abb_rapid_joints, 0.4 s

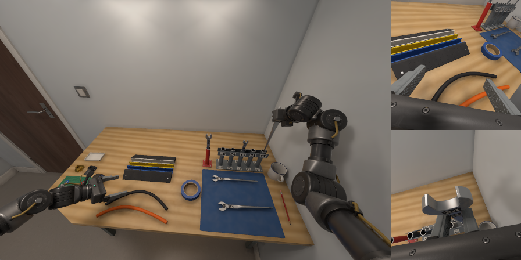R joints 55 8 12 76 -67 -85 -127, 764 -312 376, 69 0 -73, 0 -100 1, 21. L joints -16 60 -4 97 -33 15 -136, 444 434 135, 62 -58 -53, -64 -76 9, 110. Torso joints 945. Base. Camera 136 12 789, 76 11 -64, 14 -99 0
T_ROB_R: MoveAbsJ [54.5,7.6,11.9,75.7,-66.6,-84.8,-127.1], vmax, fine, tool0;
T_ROB_R: g_MoveTo 20.6;
T_ROB_L: MoveAbsJ [-16.5,60.4,-3.6,96.6,-33.0,14.6,-135.5], vmax, fine, tool0;
T_ROB_L: g_MoveTo 110.0;
Set_torso [945.1];
Set_base [0.0,0.0,0.0];

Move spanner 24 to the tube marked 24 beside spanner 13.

T_ROB_R: MoveAbsJ [54.7,-10.5,26.8,89.2,-67.4,-103.4,-140.8], vmax, fine, tool0;
T_ROB_R: g_MoveTo 0.0;
T_ROB_L: MoveAbsJ [-16.5,60.4,-3.6,96.7,-33.0,14.6,-135.6], vmax, fine, tool0;
